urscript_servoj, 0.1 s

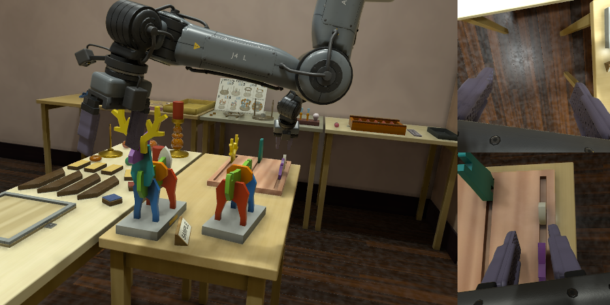R joints -14 61 -51 94 -3 -64 -31, 188 -521 106, 9 -57 -81, -99 -16 0, 36. L joints 1 4 11 105 58 -97 92, 424 400 284, 22 1 -98, -33 -94 -8, 94. Torso joints 738. Base. Camera 77 986 452, 21 -94 -25, -97 -23 6
servoj([-0.2452, 1.0701, -0.8949, 1.6342, -0.0597, -1.1221, -0.5376]) # right
rq_move(158) # right
servoj([0.0149, 0.0651, 0.1971, 1.8256, 1.0113, -1.6849, 1.6102]) # left
rq_move(0) # left
set_torso([0.738])
set_base([0.000, 0.000, 0.0000])

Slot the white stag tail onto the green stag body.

servoj([-0.2873, 1.0404, -0.7560, 1.5147, -0.1909, -1.0454, -0.4466]) # right
set_base([0.000, 0.000, 0.0001])
